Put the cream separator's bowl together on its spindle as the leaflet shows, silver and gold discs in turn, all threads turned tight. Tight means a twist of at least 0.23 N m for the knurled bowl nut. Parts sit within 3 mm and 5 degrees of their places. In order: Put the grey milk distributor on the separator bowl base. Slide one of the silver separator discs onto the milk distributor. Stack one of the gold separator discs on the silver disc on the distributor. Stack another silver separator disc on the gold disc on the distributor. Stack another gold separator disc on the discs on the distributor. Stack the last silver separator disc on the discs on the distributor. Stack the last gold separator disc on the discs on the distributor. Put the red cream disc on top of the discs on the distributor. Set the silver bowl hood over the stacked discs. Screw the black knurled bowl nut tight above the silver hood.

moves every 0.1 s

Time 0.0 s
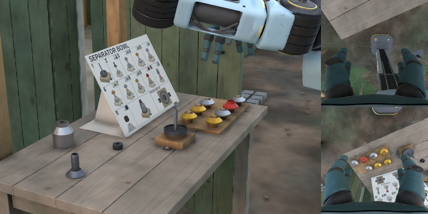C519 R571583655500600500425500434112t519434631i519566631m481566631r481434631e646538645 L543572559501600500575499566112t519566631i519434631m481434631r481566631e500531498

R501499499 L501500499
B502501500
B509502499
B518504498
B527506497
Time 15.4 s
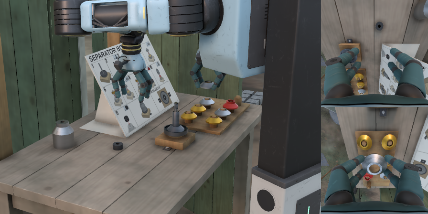C519 R540625665501600500411501546041t518472630i519529631m481529631r481472631e612555683 L475622628501600500411501546067t519541631i519459631m481459631r481541631e446551558

R461491445 L431509491
R460492445 L432509491500500500500
R460493444 L432508491
R461496445r500512497 L432509491
R463500448e445506481 L434512492
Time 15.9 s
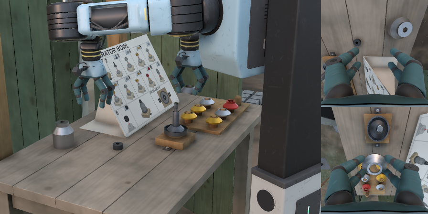C519 R522622641501600500411501546041t518472630i519529631m481529631r481472630e587558680 L445626624502600500411502546067t519541631i519459631m481459631r481541631e445552550

R467505453 L438516492
R478514466 L448519494
R488521480 L459519495
R497518493 L476514497
R501510498 L490506500
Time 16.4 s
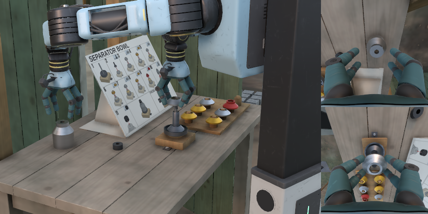C519 R512627627501600500411501546041t518472630i519529631m481529631r481472630e573562673 L423634621502600500411502546067t519541631i519459631m481459631r481541631e446555552

R502503500
hold
R501500500
hold
hold
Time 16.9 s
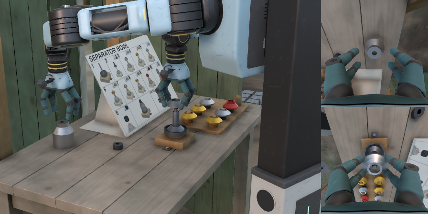C519 R512629627500600500411500546041t518472630i519529631m481529631r481472630e573563673 L422635622501600500411501546067t519541631i519459631m481459631r481541631e446555553

hold
L502499500
hold
R503500501 L503499501
L504499501
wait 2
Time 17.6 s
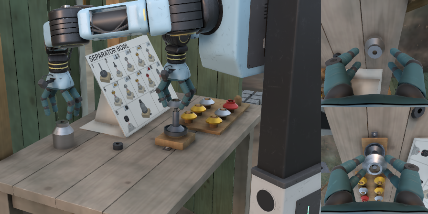C519 R513629628500600500411500546041t518472630i519529631m481529631r481472630e573563673 L423635622501600500411501546067t519541631i519459631m481459631r481541631e446555553

hold
R502501501
R502504501
R502512501
R502521500
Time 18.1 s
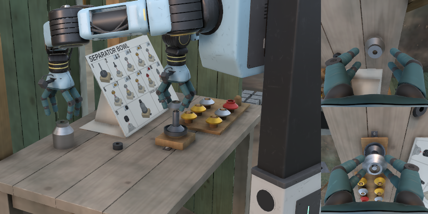C519 R513631628501600500411500546041t518472630i519529631m481529631r481472630e574564673 L423635622501600500411501546067t519541631i519459631m481459631r481541631e446555553

R502530500
R502535500
R502535499
R502531499e498512494
R502520499
